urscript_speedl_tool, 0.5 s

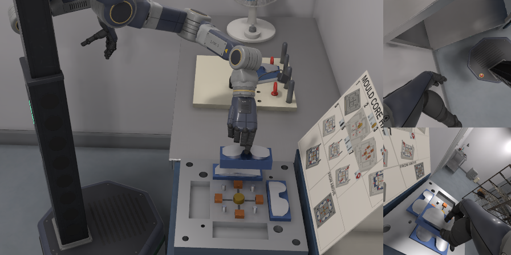R 159 925 1096, -1 100 -6, -5 -6 -100, 8, tips 15 29 124, 16 60 126, 7 45 63, -11 43 56, -22 42 51. L -354 1023 1782, -67 73 -13, -65 -66 -37, 96, tips 15 12 123, 21 -106 124, 4 -106 125, -13 -107 122, -28 -104 102. Base. Camera 1087, 1 62 79, 100 -1 0

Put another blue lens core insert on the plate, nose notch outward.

speedl(in_tool([-0.012, 0.233, 0.032, -0.03, 0.00, -0.01]), a=5) # right
rq_move(255) # right
set_thumb([0.000, 0.000, 0.000]) # right
set_index([0.000, 0.000, 0.000]) # right
set_middle([0.000, 0.000, 0.000]) # right
set_ring([0.000, 0.000, 0.000]) # right
set_little([0.000, 0.000, 0.000]) # right
speedl(in_tool([0.001, 0.000, 0.000, 0.00, 0.00, 0.00]), a=5) # left
rq_move(0) # left
set_thumb([0.000, 0.000, 0.000]) # left
set_index([0.000, 0.000, 0.000]) # left
set_middle([0.000, 0.000, 0.000]) # left
set_ring([0.000, 0.000, 0.000]) # left
set_little([0.000, 0.000, 0.000]) # left
set_base([0.000, 0.000, 0.000])
